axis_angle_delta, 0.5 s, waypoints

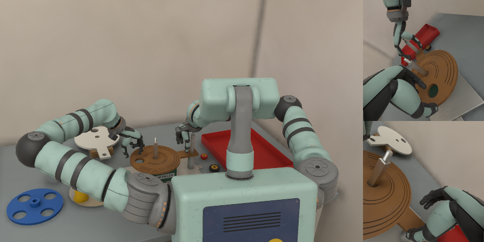R 549 37 113, 0 0 -100, 99 17 0, 52, tips 13 7 104, 20 71 105, 6 71 105. L 513 224 115, -1 0 -100, -34 94 0, 21, tips 13 -15 104, 13 -63 105, 5 -36 62. Base. Camera -591 305 812, 87 -19 -45, -19 -98 5

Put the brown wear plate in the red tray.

right position: 0.0 0.0 0.0; gripper: 5.2; thumb: 0.0 0.0 0.0; index: 0.0 -0.1 0.0; middle: 0.0 0.0 0.0
left position: -0.1 0.1 -0.4; rotation: -0.06 -0.87 -0.49 0.5; gripper: 2.1; thumb: 0.0 -0.1 0.0; index: 0.0 -0.1 0.0; middle: 0.0 0.0 0.0
base: 0.0 0.0 0.0
